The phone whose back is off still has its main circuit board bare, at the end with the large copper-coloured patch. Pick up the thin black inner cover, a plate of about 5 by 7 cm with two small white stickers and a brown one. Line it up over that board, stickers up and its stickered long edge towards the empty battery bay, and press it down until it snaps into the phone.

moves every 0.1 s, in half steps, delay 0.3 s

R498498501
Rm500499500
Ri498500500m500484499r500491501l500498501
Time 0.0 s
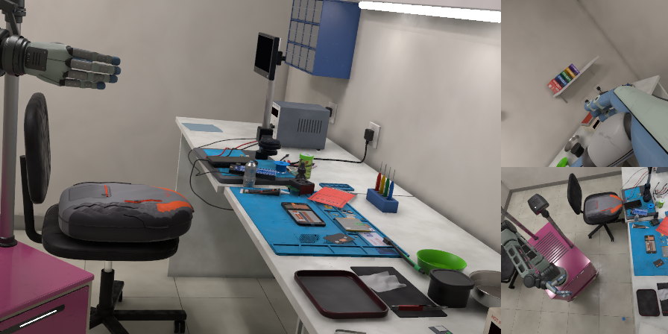C515 R442535514579510561561493421081t513490603i518589604m503590605r489590602l476588586e309522571

R501500502i496500500m500463488r500464495l502480506
Ri496500500m501453468r502447473l505455497
Ri497500500m502465463r502457456l506449473
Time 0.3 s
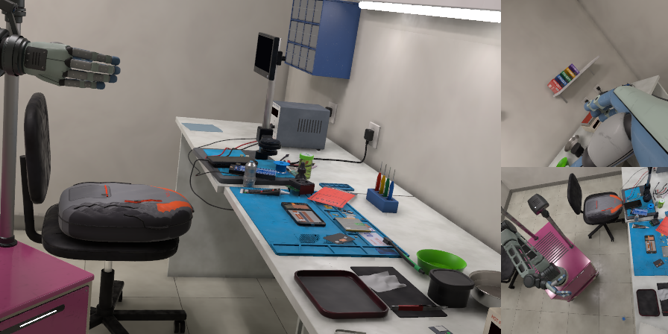C515 R442535514579510561561493421081t513490603i517589604m503585605r489588602l476587586e309522571

Rm501485473l503468461
Rm501496489l502490471
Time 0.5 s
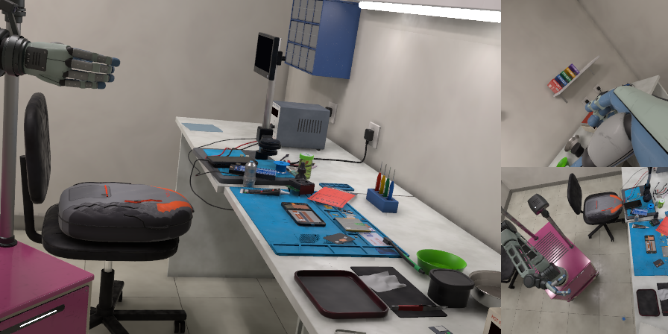C515 R442535514579509561561493421068t513490603i514589604m504552592r489553596l478565591e309522571

Rm500499495l500500486
Rt500501500m500500496r500501496
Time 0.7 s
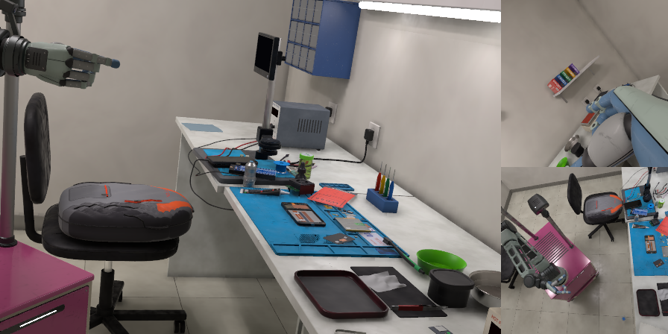C515 R442535514579509561561493421061t513490603i513589604m505537568r491533563l482532564e309522571

R508498507498500501500t500509501i500492501m500500497
R520498516497500504500t500513501i500489501
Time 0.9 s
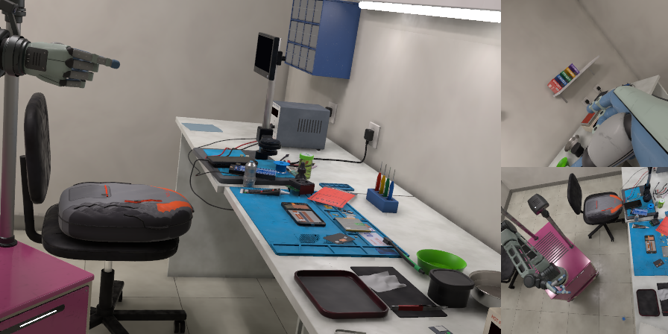C515 R442535514579510561561493421061t513489603i513589604m505536565r491533559l482532553e309522571

R539500526497500506500t500515501i500486501
R558500539493500508500t500513500i500487500
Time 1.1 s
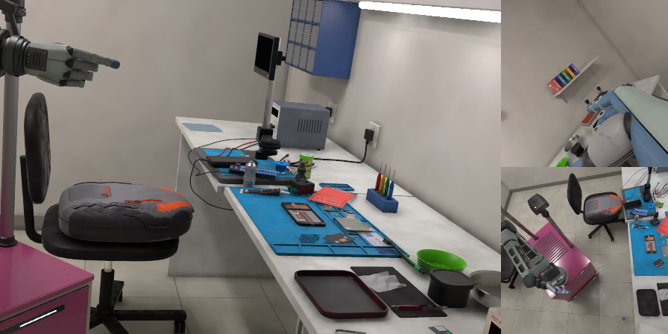C515 R443535514579510561561493421057t513492604i513586605m505537563r491534557l482532551e310522571

R572502549492500511500t500512500i500487500l501501500
R582506555491500512500t500506500i500495500r500500499l501501499
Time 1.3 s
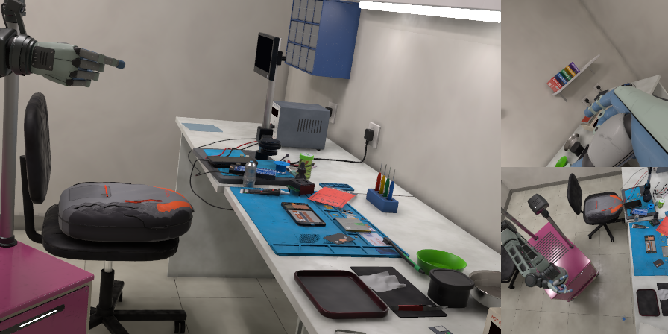C515 R447535517579513561562493422043t513502605i513577605m505536562r491534556l482532551e311521571

R589510559489500513500t501518498i501484498m500500498r500500498l501501498
R590514560490500515500t500502500i500497500m501500500r500500499l500499500
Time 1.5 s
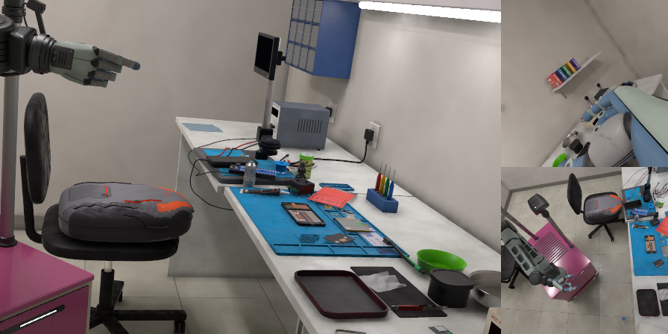C515 R455536522578518560562494422031t513509605i513569605m505536562r491534556l482532550e315518570

R587516560492500514500t500499500i500498500m500500501l500500501
R587518560492498514500t499495501i499505501m500500501r500500501l500500501
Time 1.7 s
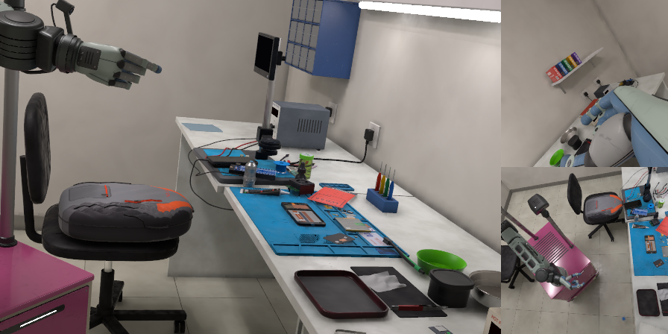C515 R465537529577524559562493422023t513515604i513564605m505536562r491534555l482533549e321515568

R586522558490498515500
R586526558489500513500
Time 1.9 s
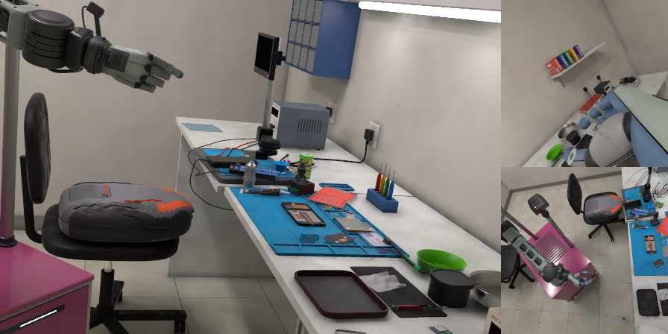C515 R475539536575530558563494422020t513517604i513561605m506536562r491534555l482533550e327512566

R583530557489500513500
R583532557490500515500
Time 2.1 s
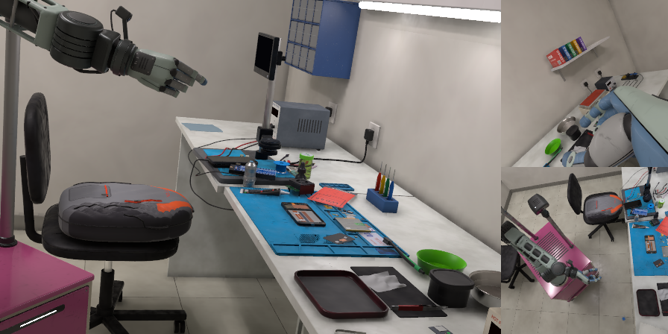C515 R485542542573537558564495423023t513515605i513563605m505536562r491534556l482533550e335508562

R580534555492500514500
R576536552491498512500
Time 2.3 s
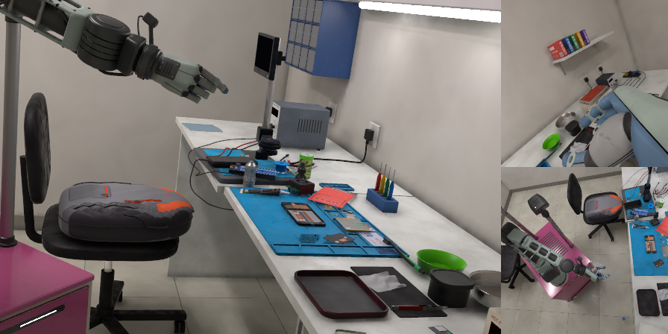C515 R494546548571543556564495423023t512515605i513564606m505536562r491534556l482533550e343505558

R569534547492498511500
R558532539494500510500e578490446
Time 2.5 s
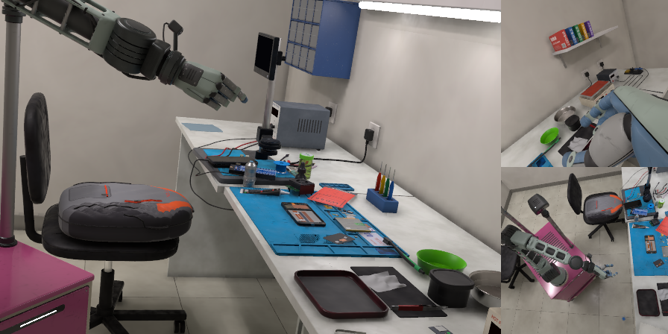C515 R503550555568549554564496423023t512515605i513564606m505536562r491534556l482533550e353503553

R549528535493500508500e582492396
R546522534492498507500e596500354
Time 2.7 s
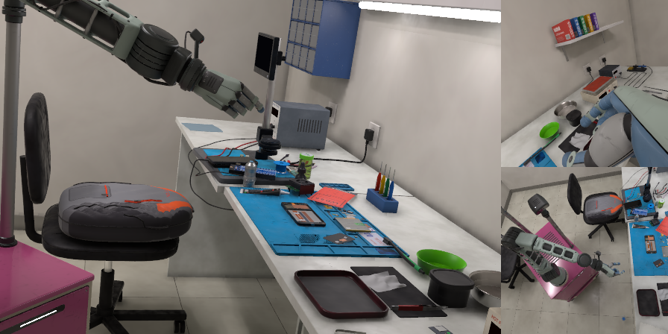C515 R511554560566553553565496424023t512515605i513564606m505536562r491534556l482533550e363502550

R551528539493498508500e617516355
R554538541494500510500e629532386
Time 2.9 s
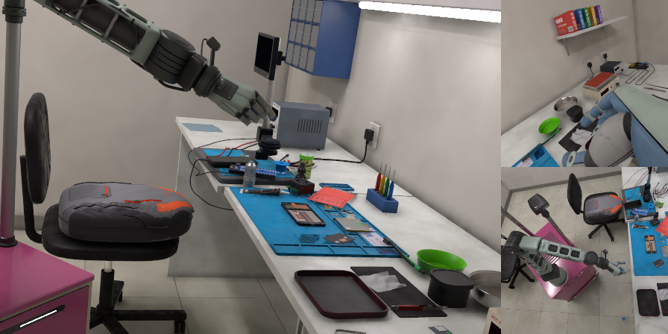C515 R517558563564557551565496424023t512515605i513564606m505536562r491534556l482533550e372501540

R560544543492500511500
R566552546491498512500
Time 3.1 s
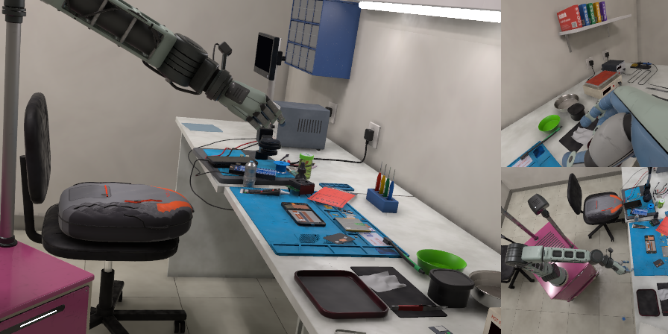C515 R523561567562560550565496424023t512515605i513564606m505536562r491534556l482533550e385502523

R571560550491498512500
R571564550491500512500
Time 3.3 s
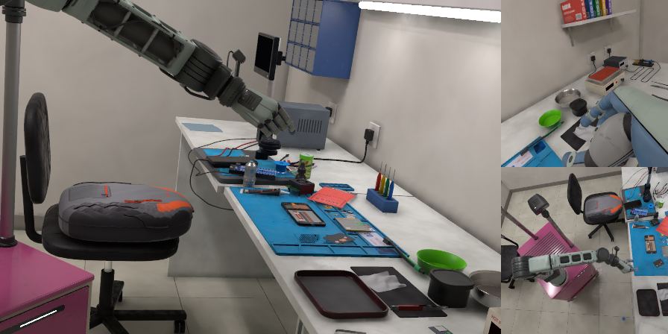C515 R529566571559564548565497424023t512515605i513564606m505536562r491534556l482533550e400507514

R567566548491500512500
R564570547489498513500
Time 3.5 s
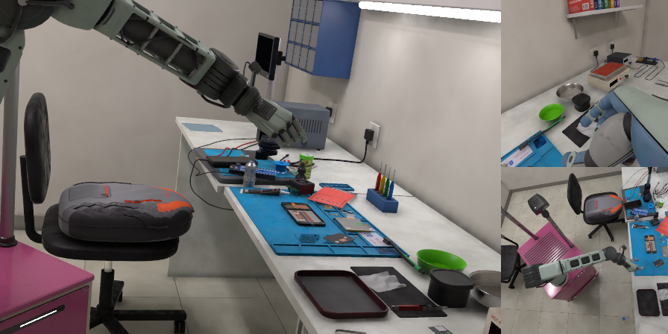C515 R537573577556569546566498425023t512515605i513564606m505536562r491534556l482533550e415513511

R560572543489498513500
R559578541492500514500e592572527
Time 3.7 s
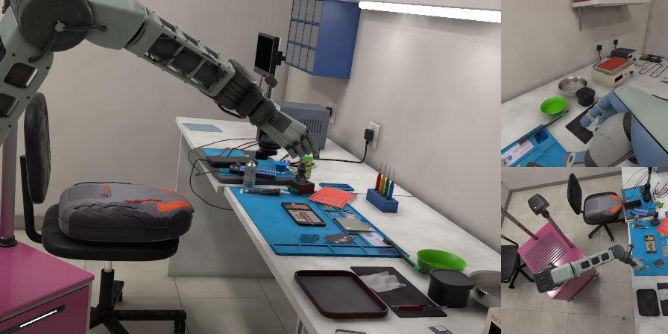C515 R545581582552573544566498425023t512515605i513564606m505536562r491534556l482533550e427520513

R555580538492500514500e587574530
R551584536491500512500
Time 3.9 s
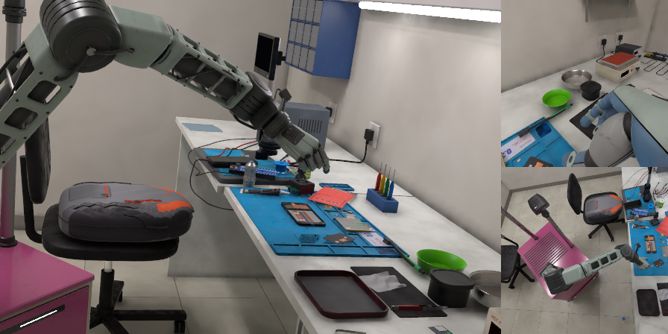C515 R552590587548578541566498425023t512515605i513564606m505536562r491534556l482533550e438527516

R545580532492500511500
R536574524493500508500
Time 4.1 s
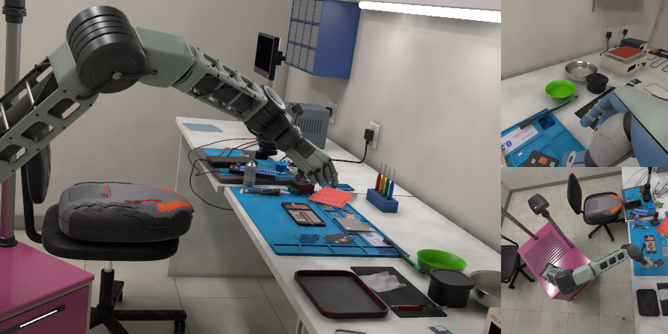C515 R558599591543582538566500425023t512515605i513564606m505536562r491534556l482533550e448536520

R525558516494500506500
R516540512
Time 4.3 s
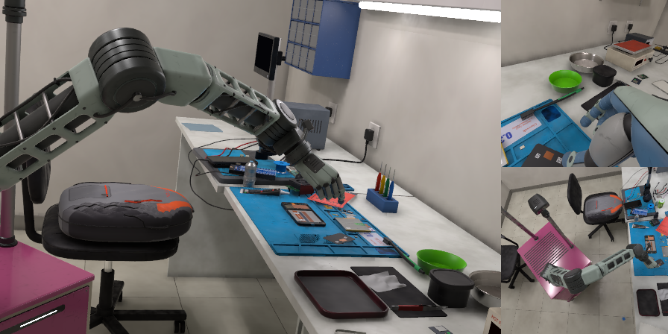C515 R563609595539585535566500425023t512515605i513564606m505536562r491534556l482533550e455543524

R508524507
hold
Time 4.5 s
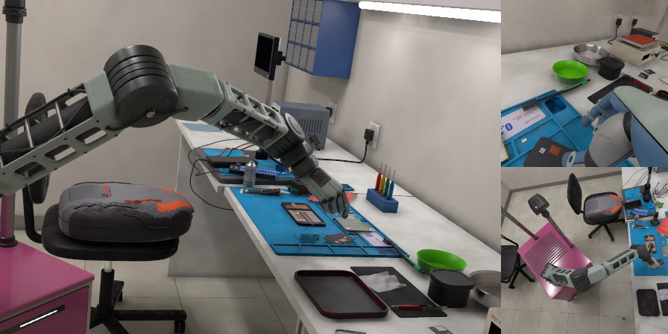C515 R566616597537587533566500425023t512515605i513564606m505536562r491534556l482533550e459548527

R498498501
hold
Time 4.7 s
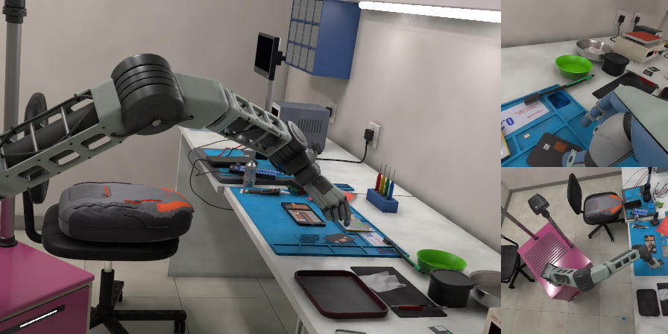C515 R568619597537587533566500425023t512515605i513564606m505536562r491534556l482533550e461550528

hold
hold
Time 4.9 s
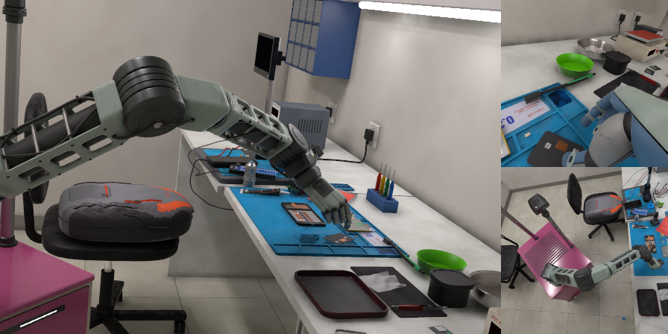C515 R568619598537587533566500425023t512515605i513564606m505536562r491534556l482533550e461550529

hold
R497494499
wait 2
R497496499
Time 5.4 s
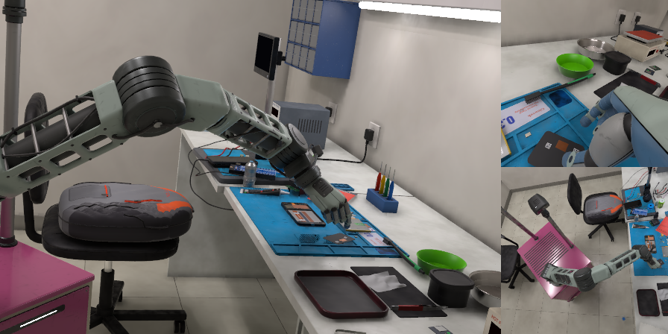C515 R568619598537587533566500425023t512515605i513564606m505536562r491534556l482533550e461550529

hold
R498498501
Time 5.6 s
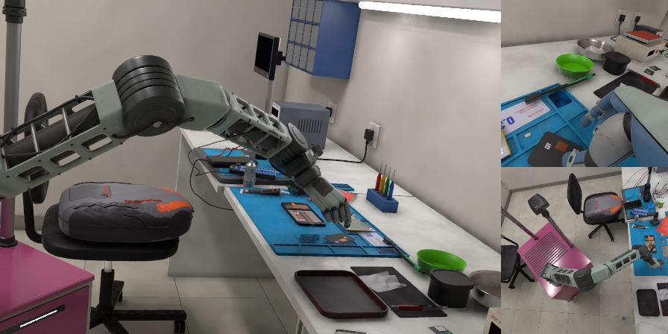C515 R567619597537587533566500425023t512515605i513564606m505536562r491534556l482533550e461550528

R504506507
R508514514
R511524519
R513532520
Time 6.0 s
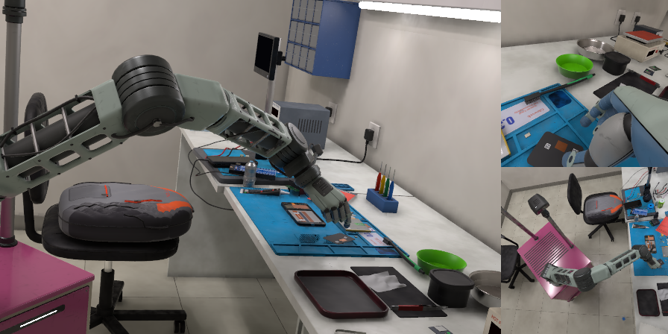C515 R568619598537587533566500425023t512515605i513564606m505536562r491534556l482533550e461551529

R509532513
R504524507
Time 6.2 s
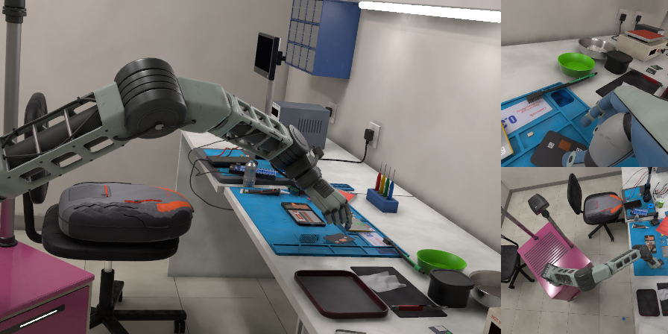C515 R569621599537587533566500425023t512515605i513564606m505536562r491534556l482533550e463553531

R499514503
R498506501
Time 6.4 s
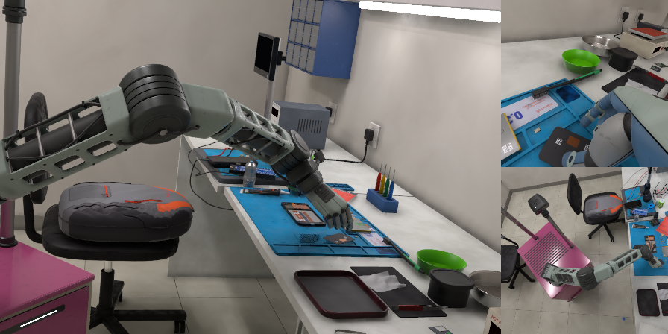C515 R570626601537587533566500425023t512515605i513564606m505536562r491534556l482533550e465556533

R499502498
hold
